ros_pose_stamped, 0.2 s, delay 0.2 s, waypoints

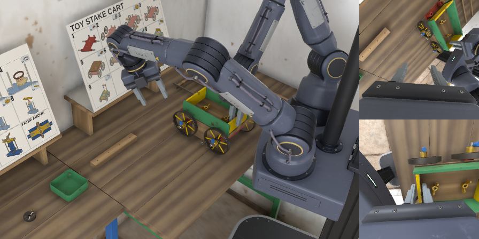R 286 6 926, 0 0 -100, 98 -22 0, 17. L 504 194 1061, -37 -21 -91, -78 -45 42, 62. Base. Camera -66 1248 1967, 32 -70 -64, -89 -45 6
right_pose: {position: {x: 0.2860, y: 0.0057, z: 0.9260}, orientation: {x: 0.780, y: 0.626, z: -0.002, w: 0.000}}
right_gripper: {position: 0.0168}
left_pose: {position: {x: 0.5035, y: 0.1940, z: 1.0607}, orientation: {x: 0.845, y: -0.488, z: -0.108, w: 0.189}}
left_gripper: {position: 0.0618}
base: {forward: 0.0000, left: 0.0000, turn_left: 0.000}

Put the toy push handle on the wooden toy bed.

right_pose: {position: {x: 0.2866, y: -0.0023, z: 0.9487}, orientation: {x: 0.777, y: 0.629, z: 0.003, w: 0.002}}
left_pose: {position: {x: 0.5041, y: 0.1652, z: 1.0574}, orientation: {x: 0.807, y: -0.566, z: -0.098, w: 0.135}}
left_gripper: {position: 0.0958}
base: {forward: 0.0000, left: -0.0001, turn_left: 0.000}
